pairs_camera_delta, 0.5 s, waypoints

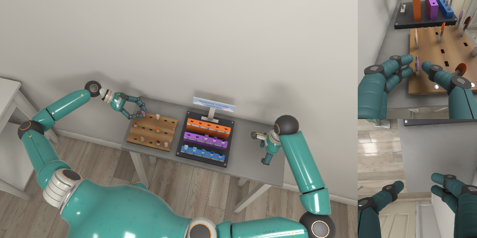R 330 130 1089, -2 46 89, 24 -86 45, 44, tips 0 -31 145, 12 30 146, -12 31 147. L -174 -33 1306, 84 42 35, -30 89 -35, 13, tips 0 16 146, 12 -15 147, -12 -15 147. Base. Camera 1198, 2 -46 -89

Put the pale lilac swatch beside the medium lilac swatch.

R: position x=+0 y=+0 z=+0 grip=+1 thumb thumb_x=+0 thumb_y=+0 thumb_z=+0 index index_x=+0 index_y=+0 index_z=+0 middle middle_x=+0 middle_y=+0 middle_z=+0 | L: position x=+0 y=+1 z=+3 rotation rx=+0.0 ry=-0.1 rz=+0.0 grip=-13 thumb thumb_x=+0 thumb_y=-7 thumb_z=+0 index index_x=+0 index_y=+8 index_z=+0 middle middle_x=+0 middle_y=+8 middle_z=+0 | base forward=+0 left=+0 turn_left=+0.0
